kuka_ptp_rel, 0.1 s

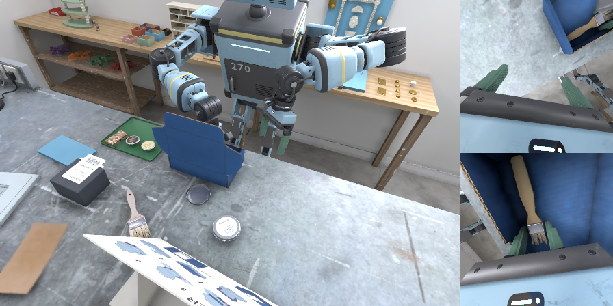R joints 108 8 -95 73 88 -84 -24, 534 2 20, 0 0 -100, 100 0 0, 37. L joints 145 44 -122 110 100 -66 15, 506 218 143, 22 -5 -97, -69 -71 -12, 110. Torso joints 450. Base. Camera 1161 338 698, -67 -28 -69, -40 92 2

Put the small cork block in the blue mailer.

R: PTP_REL {A1 0.86, A2 0.19, A3 0.69, A4 0.49, A5 0.54, A6 -1.02, A7 0.21}
R: GRIP(44.8)
L: GRIP(110.0)
